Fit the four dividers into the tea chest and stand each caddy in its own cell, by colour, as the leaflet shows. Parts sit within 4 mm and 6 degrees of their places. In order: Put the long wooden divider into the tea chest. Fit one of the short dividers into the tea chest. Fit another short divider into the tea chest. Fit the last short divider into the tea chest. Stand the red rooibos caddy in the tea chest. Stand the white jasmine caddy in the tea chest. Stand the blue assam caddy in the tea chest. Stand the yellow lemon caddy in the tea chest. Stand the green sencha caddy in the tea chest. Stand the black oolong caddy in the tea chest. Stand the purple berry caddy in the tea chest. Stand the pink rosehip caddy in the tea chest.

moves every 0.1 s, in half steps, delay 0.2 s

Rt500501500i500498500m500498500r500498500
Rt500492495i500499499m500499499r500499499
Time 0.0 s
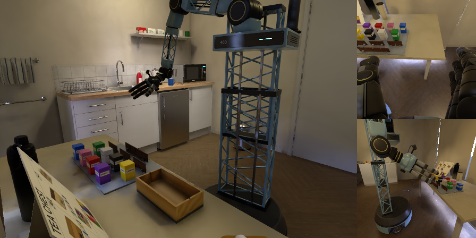C515 R433550613439549437431508572152t500408676i530590678m500590678r470590678e505407636

Rt500507503i500486505m500486505r500486505
Rt500522508i500486504m500486504r500486504
Rt500522508i500486504m500486504r500486504
Rt500522507i500485503m500485503r500485503
Rt500522505i500485503m500485503r500485503
Rt500523504i500485502m500485502r500485502
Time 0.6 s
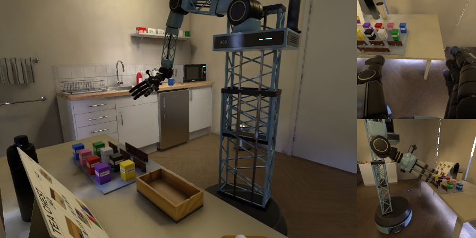C515 R433550613439549437431508572130t500422681i530575682m500575682r470575682e505407636

Rt500523502i500485501m500485501r500485501
Rt500523501i500485501m500485501r500485501
Rt500519500i500485500m500485500r500485500
Rt500516499i500485500m500485500r500485500
Rt500512498i500485499m500487499r500485499
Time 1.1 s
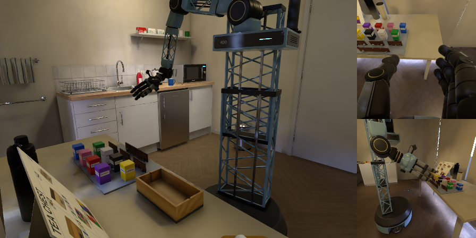C515 R433550613439549437431508572077t500452687i530552685m500552685r470552685e505407636

Rt500510497i500486498m500490498r500486498
Rt500509497i500486498m500493498r500486498 B500500498
Rt500509496i500486497m500495498r500486497 B500500493
Rt500509496i500486497m500495498r500486497 B501500485
Rt500509496i500486496m500495498r500486496 B501500476
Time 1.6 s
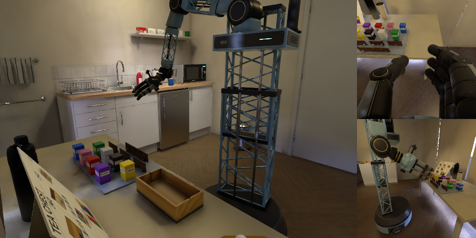C515 R433550613439549437431508572039t500472684i530530684m500534684r470530684e505407636

R502500502t500509496i500486496m500495498r500486496 B501500469
Rt500507496i500487495m500495498r500487495 B501500462
Ri500487495m500496498r500487495 B502500455
Rt500503498i500489495m500496498r500487494 B502500448
Rt500501498i500492495r500488493 B502500442
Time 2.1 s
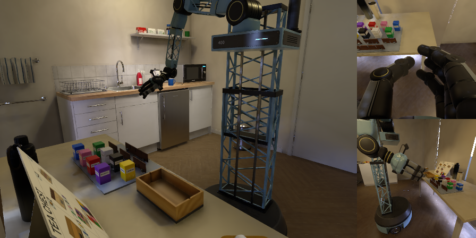C515 R438550627434549443438508578018t500485678i530508678m500526681r470508678e512407644

R502498502t500501499i500495496r500489494 B502500437
Ri500496496r500492494 B502500432
Ri500496496r500494495 B502500428
R500500500i500497496r500496495 B503500424
Ri500497496r500497496 B503500421
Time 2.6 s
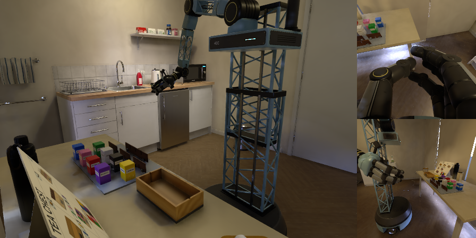C515 R456550658423549458456508589012t500487676i530496671m500523679r470491669e532407659

Ri500497496r500497496 B503500419
Ri500497496r500497496 B503500418
Ri500497496r500497496 B503500417
Ri500497496r500497496 B503500417
Ri500498496r500498496 B503500418
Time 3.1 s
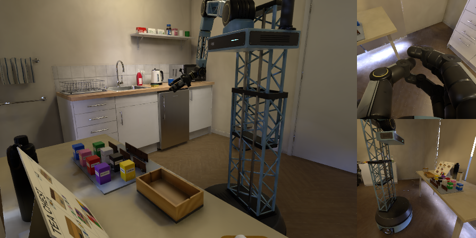C515 R489550693415549481483508598012t500487676i530491664m500523679r470485662e561407671

Ri500498496r500498496 B503500420
Ri500498496r500498496 B503500423
Ri500498496r500498496 B503500426
Ri500498496r500499496 B502500429
Rr500499496 B502500434
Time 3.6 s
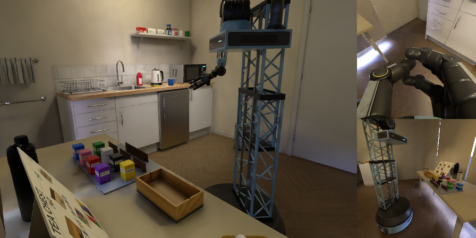C515 R531550716413549507512508599012t500487676i530487658m500523679r470481655e594407675

Rr500499496 B502500440
Rr500499496 B502500445
Rr500499496 B502500451
R498500500r500499496 B502500458
Rr500499496 B501500466
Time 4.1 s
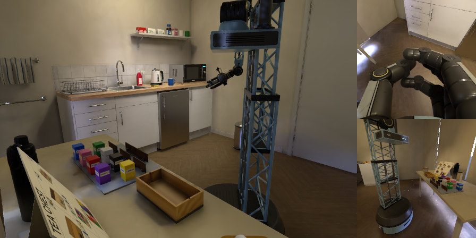C515 R568550726417549527534508594012t500487676i530485654m500523679r470479649e621407671

Rr500499496 B501500473
Rr500499496 B501500480
R498500498r500499496 B501500488
R496500498r500499496 B501500497
Rr500499496 B503500507
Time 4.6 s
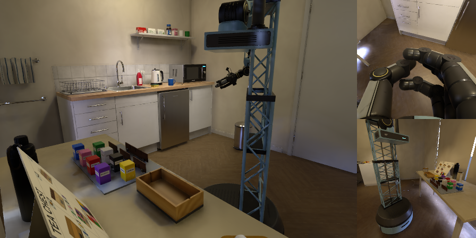C515 R588550728420548536545508589012t500487676i530485654m500523679r470478642e633407667

Rr500500496 B506500518
Rr500500496 B511500531
R494500502 B515501542
B519501551
B522501558
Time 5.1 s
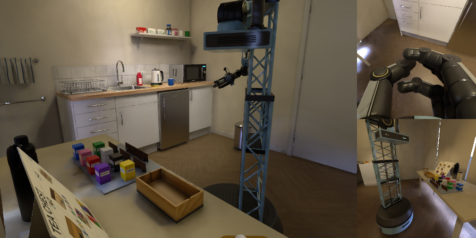C515 R579550728419548533542508591012t500487676i530485654m500523679r470477636e627407669

R500498498 B525501565
R498498498 B527502572
B529502576
B529502576
R500500498 B529502575
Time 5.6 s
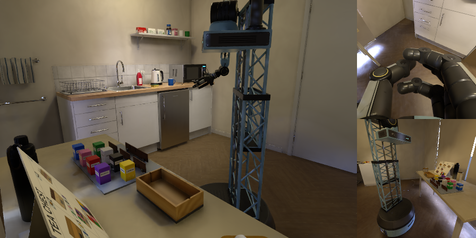C515 R529550724414548515521508597012t500487676i530485654m500523679r470477634e589407677

B528502574
B526502570
B524502564
B521501556
R504498502 B518501547
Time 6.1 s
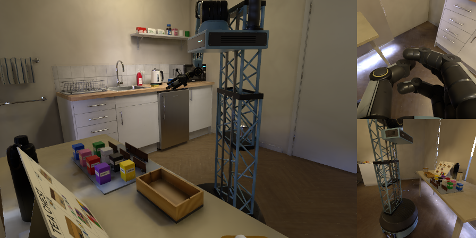C515 R472550704413549491494508600012t500487676i530485654m500523679r470477634e543407676

B514501538
B510501527
R502500500 B505500514
R506500502
hold
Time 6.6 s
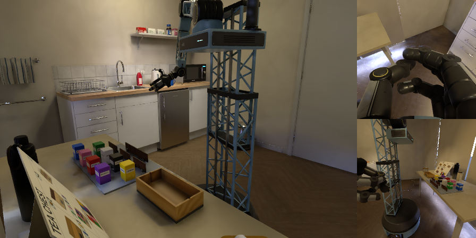C515 R442550686416549478479508597012t500487676i530485654m500523679r470477634e516407669

hold
hold
hold
hold
R500502484502496500500e476496494
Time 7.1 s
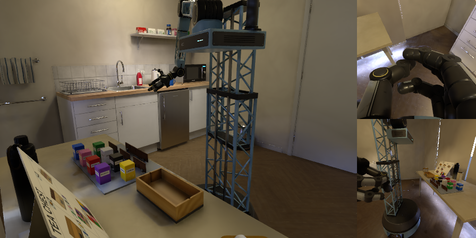C515 R441550685416549477478508597012t500487676i530485654m500523679r470477634e515407668

R500504466504492500500e460494490
R500508436506484500500e458492488
R504512414510476500500
R506514398512470500500
R502514390514468500500
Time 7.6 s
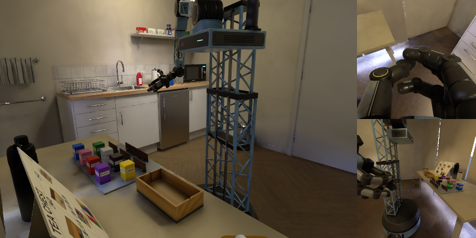C515 R441551679417549473472505596012t500487676i530485654m500523679r470477634e509406667

R502514388514466498500
R502514388514464498500
R504514388514464498500
R504514386514464500500
R502512388514464500500e450490478
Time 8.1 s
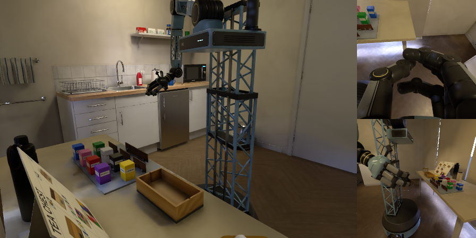C515 R442555651427554458447494584012t500487676i530485654m500523679r470477634e502404664

R502514388514464498500e446492476
R502514386514466498500e444492474
R502514386514466498500
R502514388516466498500
R502516388516464498500
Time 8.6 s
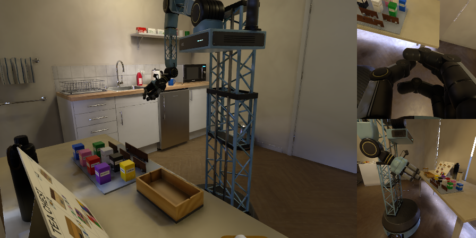C515 R444559621442560445424484563012t500487676i530485654m500523679r470477634e490402659

R502516386514464498500
R502518386514466498500
R504518388514466500500
R504520388514466500500e438512464
R502520388516466498500
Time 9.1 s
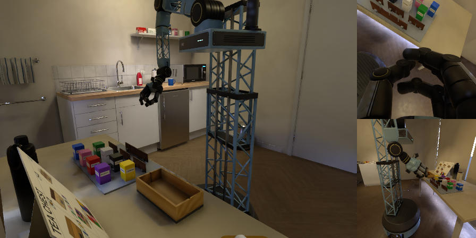C515 R445564591460569439409478534012t500487676i530485654m500523679r470477634e476402652

R500520386516466498500
R502522388516466498500
R504524392514466500500
R504522402512470500500
R502520414512474498500
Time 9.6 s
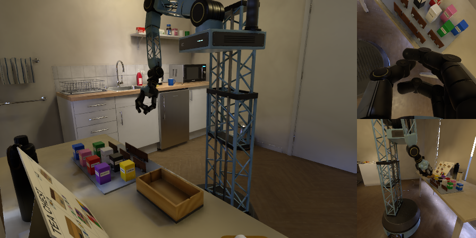C515 R446570562479577440403475502012t500487676i530485654m500523679r470477634e460407642

R502518422512476498500e408502388
R500518424510478500500e414502382
R500520426510478500500e420502374
R502522428512478500500e428502368
R502522426512478500500
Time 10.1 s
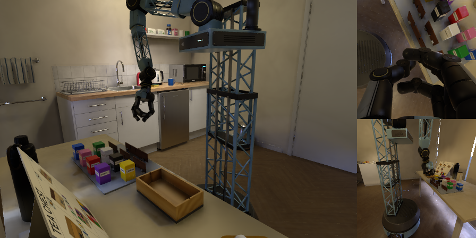C515 R447575539493583444406477477012t500487676i530485654m500523679r470477634e436410616

R502522424510476500500
R502524422510476500500e452502358
R502526422512476500500e462506356
R500528420512476500500e470506354
R502526424510478500500e480506352
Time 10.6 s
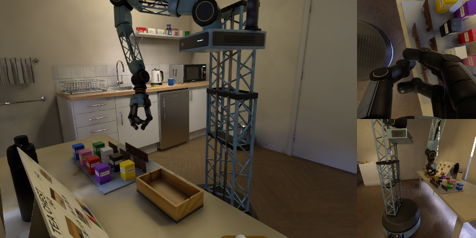C515 R448581520504587452413480456012t500487676i530485654m500523679r470477634e421411582

R502524430510482500500e490506348
R502520446506488500500e496502378
R500514466504494500500
R500506486
R500502496
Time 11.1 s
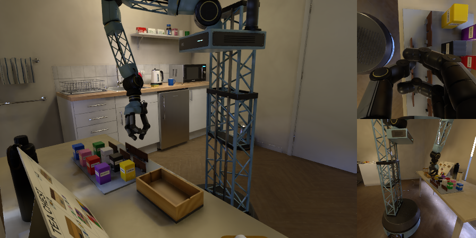C515 R448588501512591461422484439012t500487676i530485654m500523679r470477634e416413547

R500500498500498502500
hold
R500500500500500500500
R500500502
hold
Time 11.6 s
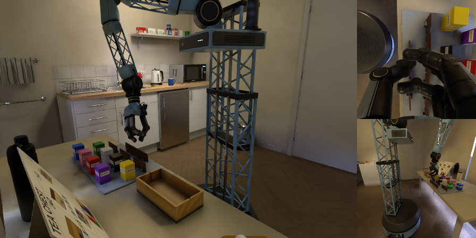C515 R448589499513591461423484438012t500487676i530485654m500523679r470477634e416414541

R498508506e500506490
R494522516e498518482
R490540530e496538478
R486556540500502500500e494552472
R488560538e496558462
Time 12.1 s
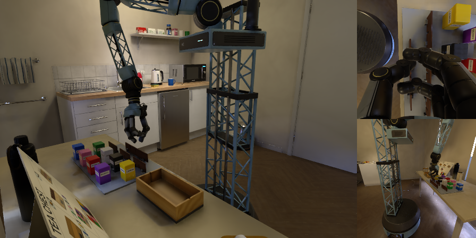C515 R448591501513591462423485438012t500487676i530485654m500523679r470477634e416415540

R492554524
R496542510
R498532506
R500518502
R500508500
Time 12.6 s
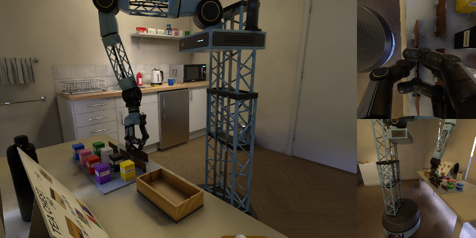C515 R445605508513591461422485439012t500487676i530485654m500523679r470477634e415428535

hold
R500500500
R500500500500502500500t500504498m500496500
Rt500506497m500489497
Rm500489497
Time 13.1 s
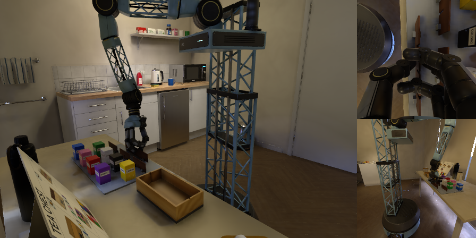C515 R445607508512591461422485439012t500487676i530485654m500523679r470477634e415431534

Rm500489497
Rt500504498m500489496
Rt500507497m500489496
Rt500509496
Rt500510495
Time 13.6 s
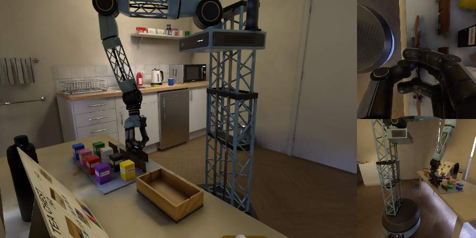C515 R445607508512591461422485440000t500491674i530485654m500514677r470477634e415431534

Rt500511495
Rt500512495
hold
hold
hold
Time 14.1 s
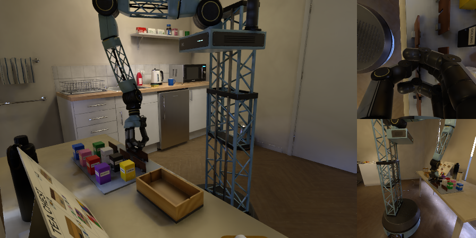C515 R445607508512591461422485440000t500493673i530485654m500515677r470477634e415431534

R500484500
R500464498
R502436496e506432504
R506418490e512418500
R516414470e518412478
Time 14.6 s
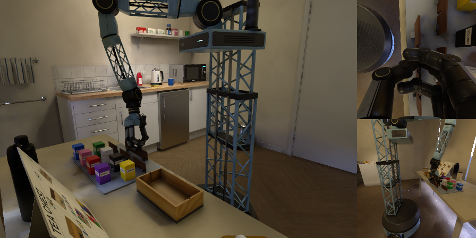C515 R445604508512591461422485440000t500494673i530485654m500516677r470477634e415427534

R530424444e524424450
R542448422e528450416
R548472410502498500500e530472400
R552490404e534492390
R550496400e538498388
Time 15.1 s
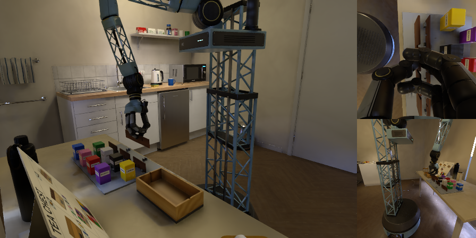C515 R451585498512591461422485440000t500494673i530485654m500516677r470477634e420408524

R552500400e544502386
R552500402500500502500e548502392
R552500404e554500396
R552498402e556498404
R550500402e560496408
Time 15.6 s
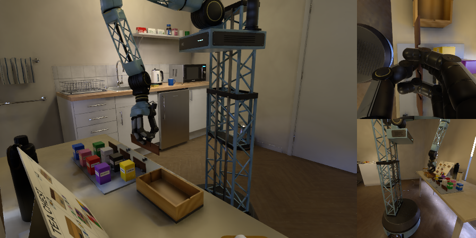C515 R464584472512592462422485439000t500494673i530485654m500516677r470477634e430407495

R550500402e562496414
R552500402502500502500e566496418
R552498402e570496422
R552498402e572498426
R552500404e572496430
